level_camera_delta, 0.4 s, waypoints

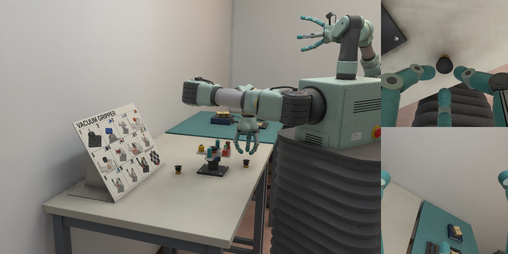R 501 -22 1656, -91 7 41, 40 -12 91, 142, tips 0 -82 147, 71 41 147, -71 41 147. L 244 462 1470, 0 100 -1, 31 1 95, 29, tips 0 23 146, 20 -11 146, -20 -11 147. Base. Camera 538, 0 24 97, 100 -1 0

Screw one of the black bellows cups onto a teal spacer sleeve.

R500500500500500500500 L500516500500500500501t500500500i500500500m500500500 B500500500
